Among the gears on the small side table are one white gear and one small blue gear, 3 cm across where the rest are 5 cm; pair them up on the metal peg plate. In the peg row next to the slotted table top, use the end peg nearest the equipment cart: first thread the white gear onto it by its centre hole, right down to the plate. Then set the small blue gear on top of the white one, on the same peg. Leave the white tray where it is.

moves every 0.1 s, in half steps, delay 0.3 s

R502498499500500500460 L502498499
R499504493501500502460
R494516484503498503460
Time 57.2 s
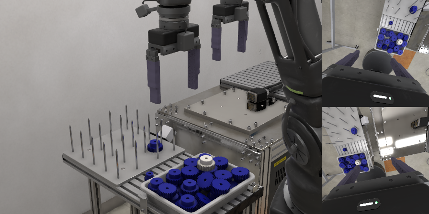C523 R552593567500600500572500570110e618514515 L508590481500600500572500570110e539504404

R486530470504496505500
R480544457505496506460
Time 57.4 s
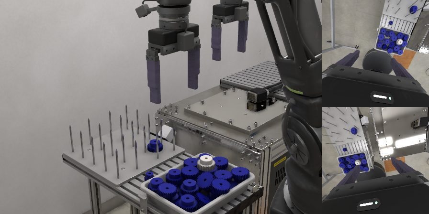C523 R552593567500600500572500570110e619514515 L508590481500600500572500570110e539504404

R477554447506494508460
R473562442506494508464
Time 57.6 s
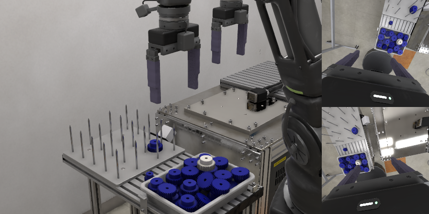C523 R551595565499600501571500570104e619513515 L509590481500600500572500570110e539504404

R470566439506494508500
R471568436506494508500
